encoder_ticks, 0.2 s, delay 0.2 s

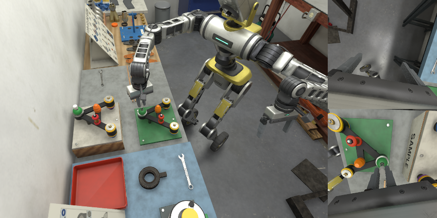R joints 91 10 -89 51 -90 92 -34, 576 -79 144, 0 0 -100, 97 -26 0, 17. L joints 133 98 -113 129 -98 109 -92, 303 434 208, 13 22 -97, 87 -50 0, 110. Torso joints 326. Base. Camera 914 416 836, -45 -45 -78, -73 68 3
3083,2162,1037,2633,1023,3089,1665,17,3558,3167,759,3514,934,3283,1000,110,326,0,0,2048

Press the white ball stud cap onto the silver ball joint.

3071,2164,1032,2638,1018,3077,1668,0,3558,3168,759,3514,934,3283,1000,110,326,0,0,2048
